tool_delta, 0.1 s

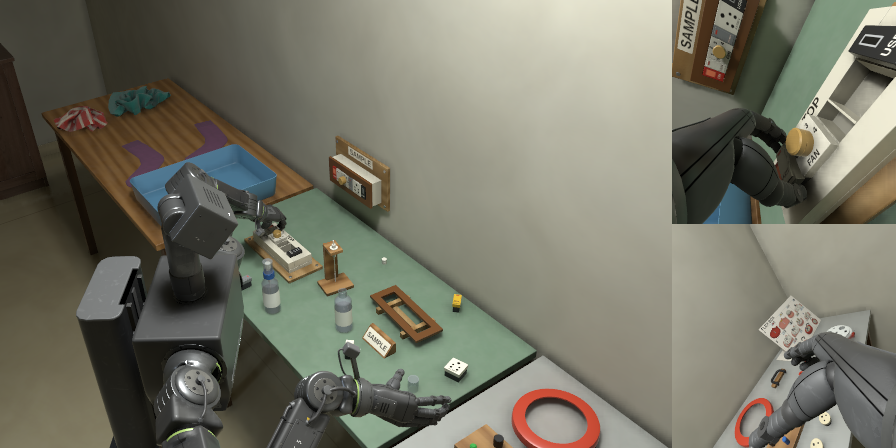R 116 973 917, 59 37 72, 75 9 -66, 81, tips 13 -10 103, 18 89 104, 3 90 105, -11 90 102, -24 88 86. L -253 1313 1928, -16 93 34, -82 6 -56, 44, tips 10 -10 104, 19 -66 105, 5 -67 106, -9 -36 47, -18 -35 43. Base. Camera 1378, -2 56 83, 100 4 0

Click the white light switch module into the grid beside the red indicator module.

R500500500 L499500498500500500509t501505500i500495500m500495500r500501501l501501501 B500500500
